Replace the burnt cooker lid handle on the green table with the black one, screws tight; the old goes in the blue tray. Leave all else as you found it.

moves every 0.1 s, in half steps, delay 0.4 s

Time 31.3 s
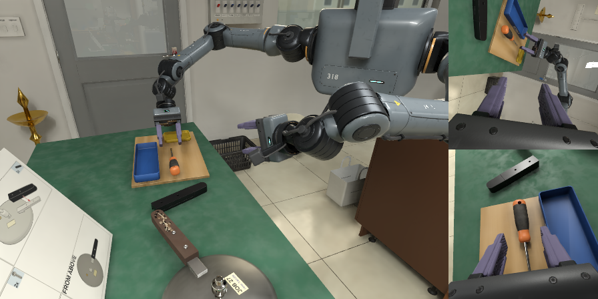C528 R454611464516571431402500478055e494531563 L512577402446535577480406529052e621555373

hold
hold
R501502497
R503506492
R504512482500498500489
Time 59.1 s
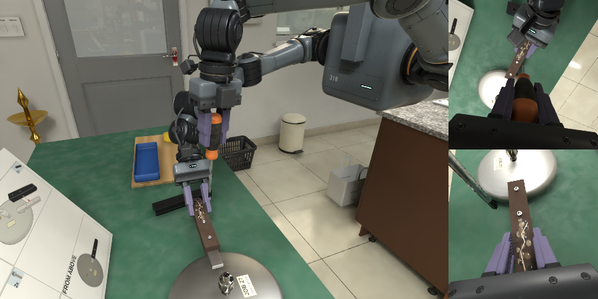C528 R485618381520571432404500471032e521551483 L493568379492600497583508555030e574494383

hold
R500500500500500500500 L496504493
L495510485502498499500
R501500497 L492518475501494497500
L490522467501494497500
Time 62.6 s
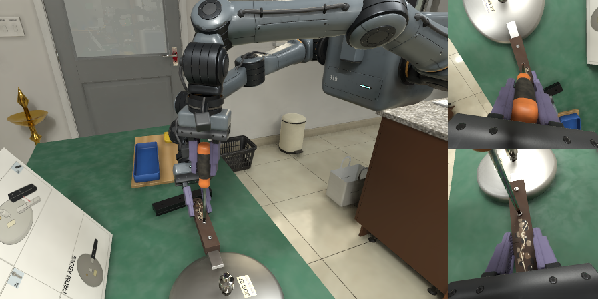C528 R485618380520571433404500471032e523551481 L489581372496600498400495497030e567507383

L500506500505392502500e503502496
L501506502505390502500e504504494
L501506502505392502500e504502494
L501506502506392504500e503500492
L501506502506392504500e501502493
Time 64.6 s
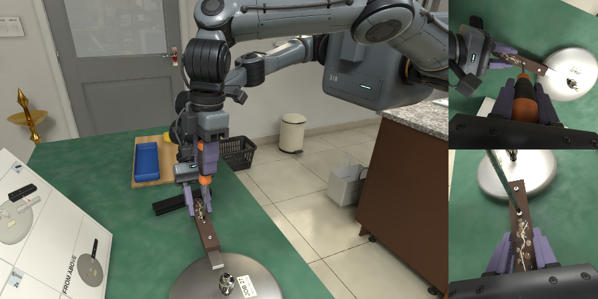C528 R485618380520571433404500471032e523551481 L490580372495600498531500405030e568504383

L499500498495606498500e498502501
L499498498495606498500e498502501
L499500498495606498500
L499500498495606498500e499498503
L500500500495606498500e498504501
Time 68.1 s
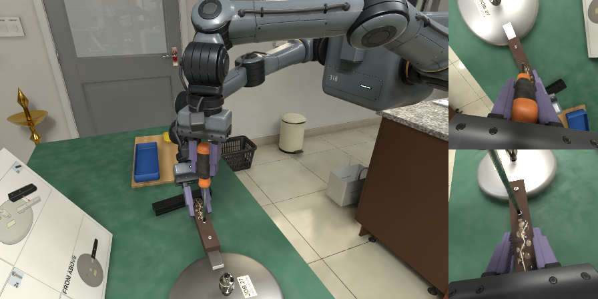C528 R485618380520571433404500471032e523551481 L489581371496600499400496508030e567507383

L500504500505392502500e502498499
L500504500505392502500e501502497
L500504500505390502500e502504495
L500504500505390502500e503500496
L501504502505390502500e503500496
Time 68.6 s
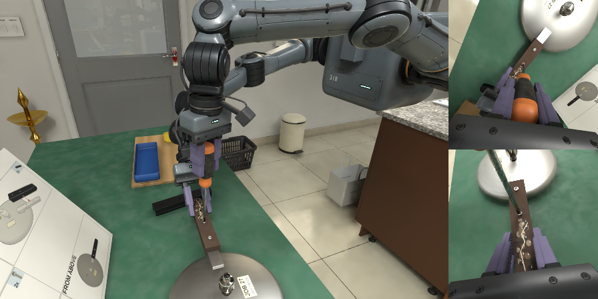C528 R485618380520571433404500471032e523551481 L490581372495600499443496418030e567507383

L499504503504392503500e501504497
L498504501505390502500
L500504500505398502500
L500504500504438503500
L500504500503478501500
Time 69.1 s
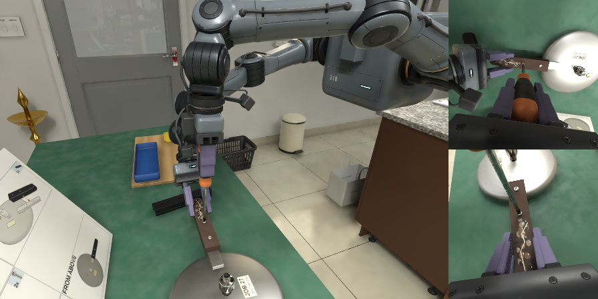C528 R485618380520571433404500471032e523551481 L490581372495600498542500409030e567507383

hold
hold
L500496500501506502500e506486495
L502488499500520500500e511474499
L500488500497554499500e511472504
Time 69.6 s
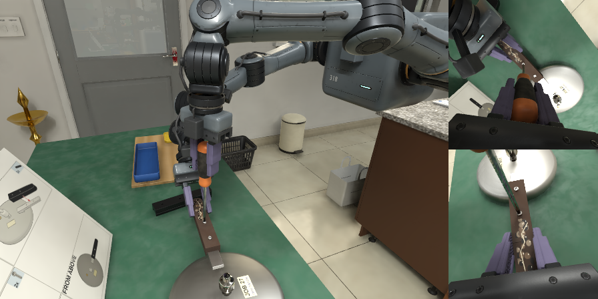C528 R485618380520571433404500471032e523551481 L489581372495600498580502440030e566510383

L500496500496588500500e511474499
L501498497495604498500
L501498497495606498500
L500500500495606498500
L499498498495606498500e501496502
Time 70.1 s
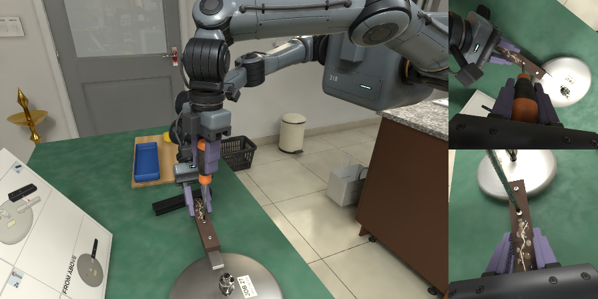C528 R485618380520571432404500471032e523551481 L490580372495600498550501413030e568505383

L499500498495606498500e497506499
L499500498495606498500e498502501
L500500500495606498500e499500503
L500498500495606498500e499500503
L500500500495606498500e498500501
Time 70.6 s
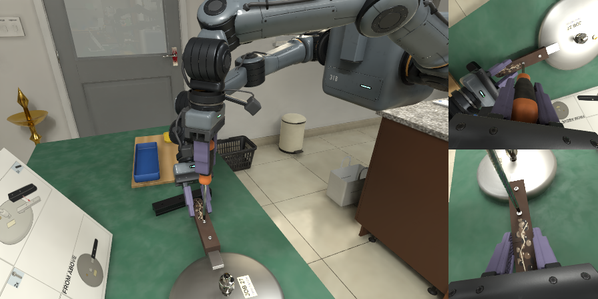C528 R485618380520571432404500471032e523551481 L490579372495600499451496413030e569502384

L499500498495606498500e498500501
L497500499495606498500e497502504
L498500501495606498500e499502503
L498500501495606498500e500502500
L500498500495606498500e502498499
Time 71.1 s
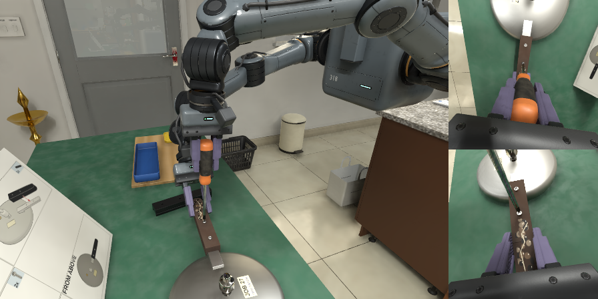C528 R485618380520571432404500471032e523550481 L489580371495600498400495497030e569502384

L500498500495606498500e502498499
L500500500495606498500e502500499
L500500500495606498500e500502500
L499500503495608498500e500500500
L499500503496608497500e502500499
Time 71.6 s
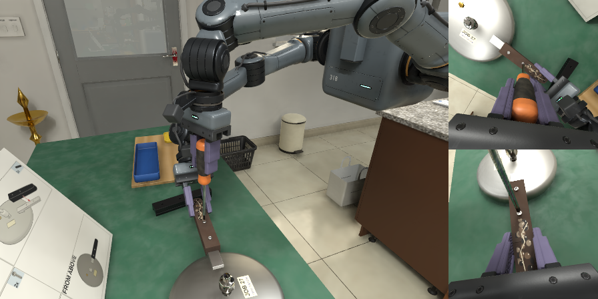C528 R485618380520571432404500471032e523551481 L489579372495600498446499584030e568502385

L500500500496606497500e500500500
L500500500495606498500e501502497
L500500500495598498500e502500499
L500506500497560499500
L500512500500512500500
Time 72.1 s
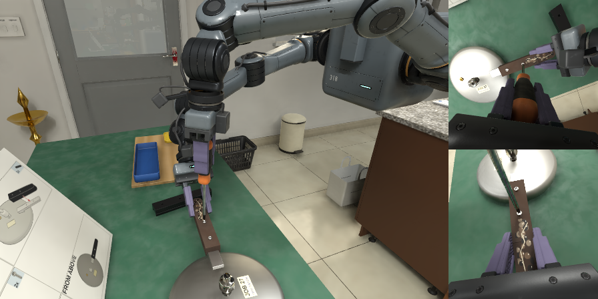C528 R485618380520571432404500471032e523551481 L489580372495600499545503589030e568502385

L500510500503456501500
L498506501504414503500
L497504499505396502500
L499504498506392504500
L500504500506390504500e500508491
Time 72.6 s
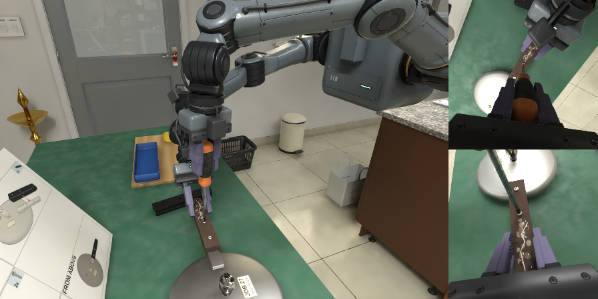C528 R485618380520571432404500471032e523551481 L489581372495600498571505571030e568504384

L499504498506390504500e502500495
L499504498506392504500e500502496
L500504500505392502500e502500499
L500504500505390502500e504498498
L500504500505390502500
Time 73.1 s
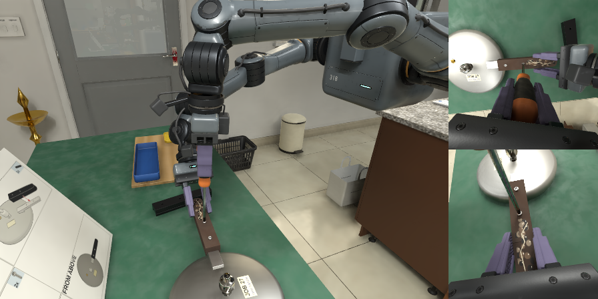C528 R485618380521571432404500471032e523550481 L489581372495600498476501597030e567507383

L500504500505392502500e502504495
L500504500505392502500e504496496
L500504500506390504500e504498491
L500504500505390502500e503500496
L500504500505390502500e503498496
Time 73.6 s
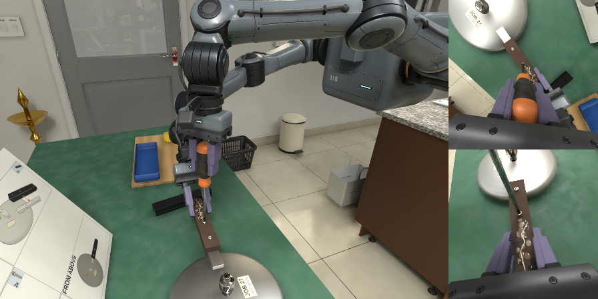C528 R485618380521571432404500471032e523551481 L489581371496600498404496529030e567508383

L501504502504392503500e504500494
L501504502505392502500e505502493
L500504500506390504500e502502495
L500504500506390504500e500500496
L500504500505392502500e501502497
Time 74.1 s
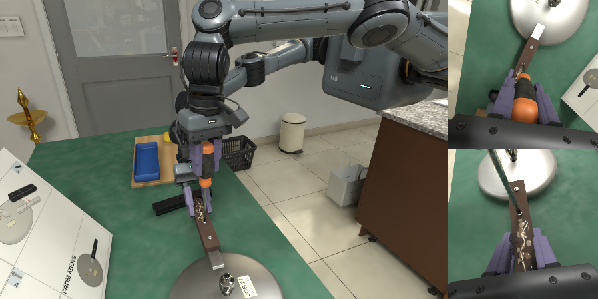C528 R485618380521571432404500471032e523551481 L490581372495600498427495431030e567507383

L500504500505390502500e501502497
L500504500505390502500e503500496
L498504501505390502500
L499504503505398502500
L501504502504438503500
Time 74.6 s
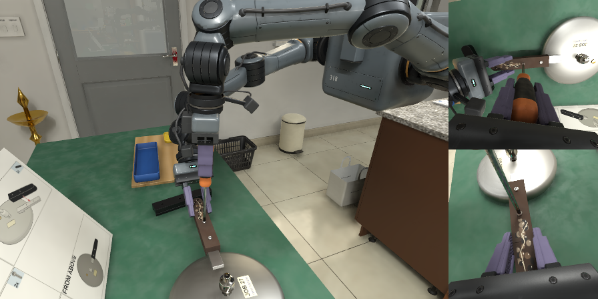C528 R485618380521571432404500471032e523551481 L490581372495600498523499403030e567507383

L500504500503478501500
hold
hold
L502496499501506502500
L502490499501520502500
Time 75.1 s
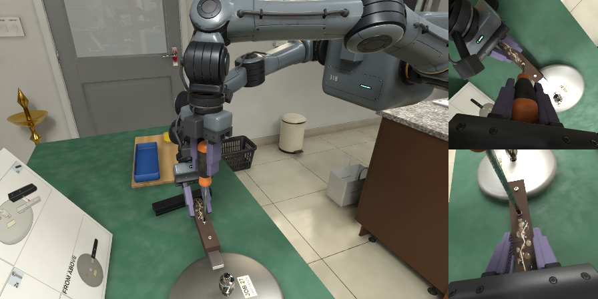C528 R485618380521571432404500471032e523551481 L490581372495600498580503440030e566510383

L502488499497554499500e508478503
L500494500495588498500e508474507
L500498500495604498500
L501500497495606498500
L501498497495606498500
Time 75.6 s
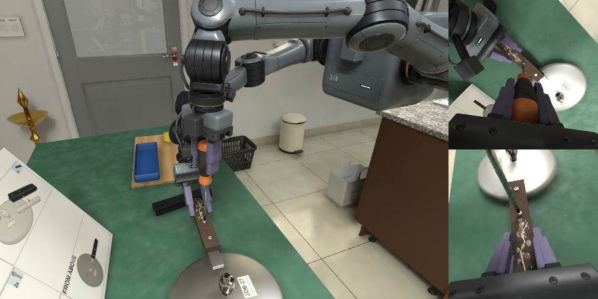C528 R485618380520571432404500471032e523551481 L490580372495600498566502425030e567507383

L499500498495606498500
L497498499495606498500e503496501
L500500500495604498500e497504499
L500500500495604498500e498502501
L500500500495608498500e498502501
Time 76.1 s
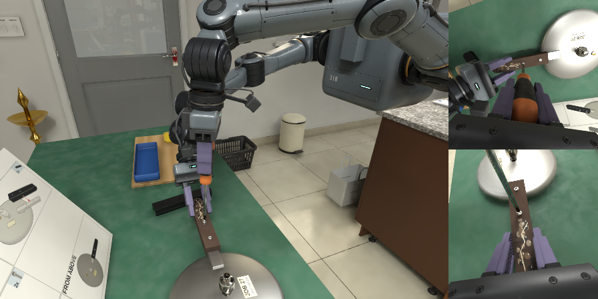C528 R485618380521571432404500471032e523551481 L490579372495600498470497405030e569502384

L497500499495608498500
L497500499495606498500e499498503
L500498500495606498500e498502501
L500500500495606498500e501504497
L500500500495606498500e500502500
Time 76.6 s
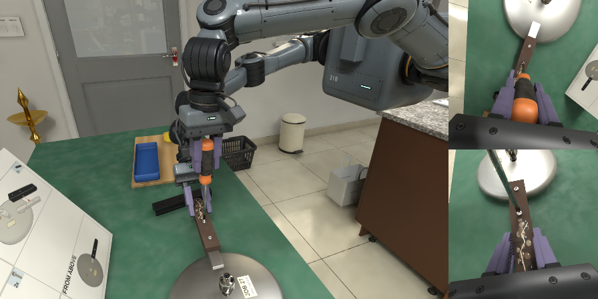C528 R485618380520571432404500471032e523551481 L489579371495600498403495477030e569502384

L498500501495606498500e500500500
L498498501495606498500e500500500
L500500500495606498500e500502500
L501500502495608498500e500502500
L501498502495608498500e500500500
